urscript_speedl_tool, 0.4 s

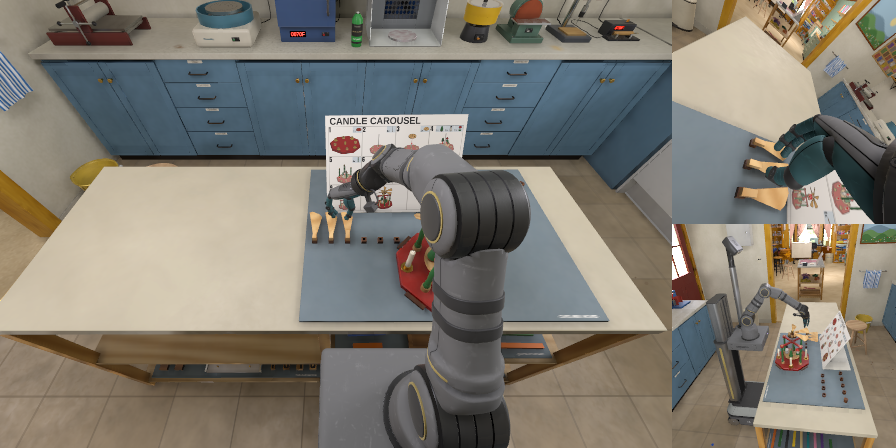R 12 574 487, 0 100 -6, -91 3 41, 22, tips 12 22 104, 20 56 105, 6 57 106. Base. Head 0 52. Camera 722, 0 78 62, 100 0 0

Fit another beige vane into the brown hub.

speedl(in_tool([0.002, 0.135, 0.129, 0.00, -0.02, -0.67]), a=5)
rq_move(185)
set_thumb([0.000, 0.000, 0.000])
set_index([0.000, 0.000, 0.000])
set_middle([0.000, 0.000, 0.000])
set_base([0.000, 0.000, 0.000])
set_head([0.00, 0.00])
